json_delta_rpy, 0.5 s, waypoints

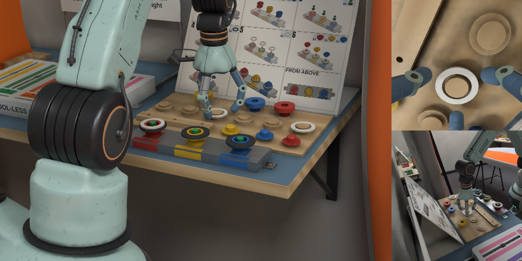R 454 182 883, 0 0 -100, 96 26 0, 62, tips 0 -39 147, 33 19 147, -34 20 147. Camera -546 -739 1431, 65 64 -41, 69 -72 -4

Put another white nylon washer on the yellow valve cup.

{"arm": {"position": {"x": 0.0, "y": 0.0, "z": -8.0}, "rotation": {"roll": 0.1, "pitch": -0.2, "yaw": 0.5}, "grip": 0.23, "thumb": {"thumb_x": 0.0, "thumb_y": 10.8, "thumb_z": 0.0}, "index": {"index_x": -8.9, "index_y": -5.3, "index_z": 0.0}, "middle": {"middle_x": 9.2, "middle_y": -5.4, "middle_z": 0.0}}}
